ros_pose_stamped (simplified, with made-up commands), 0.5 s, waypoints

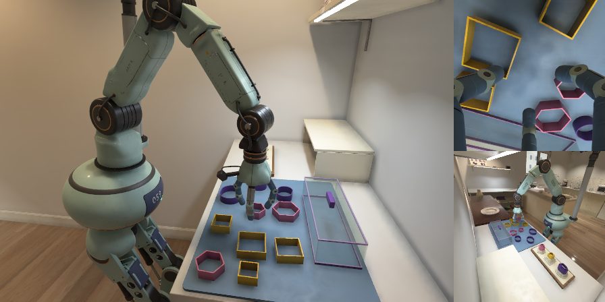R 439 -128 101, -1 1 -100, 9 100 1, 66, tips 0 -41 147, 35 21 147, -36 20 147. Base. Camera 476 -740 525, -16 91 -38, 99 17 -2
pose: {position: {x: 0.4394, y: -0.1275, z: 0.1008}, orientation: {x: -0.046, y: -0.999, z: -0.007, w: 0.003}}
gripper: {position: 0.0663}
thumb: {thumb_x: 0.0000, thumb_y: -0.0408, thumb_z: 0.1468}
index: {index_x: 0.0354, index_y: 0.0210, index_z: 0.1466}
middle: {middle_x: -0.0361, middle_y: 0.0204, middle_z: 0.1471}
base: {forward: 0.0000, left: 0.0000, turn_left: 0.000}

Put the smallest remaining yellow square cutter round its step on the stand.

pose: {position: {x: 0.4402, y: -0.2838, z: 0.0756}, orientation: {x: -0.005, y: -1.000, z: -0.001, w: 0.003}}
thumb: {thumb_x: 0.0000, thumb_y: -0.0415, thumb_z: 0.1464}
index: {index_x: 0.0357, index_y: 0.0210, index_z: 0.1462}
middle: {middle_x: -0.0364, middle_y: 0.0209, middle_z: 0.1467}
base: {forward: -0.0002, left: -0.0001, turn_left: 0.000}
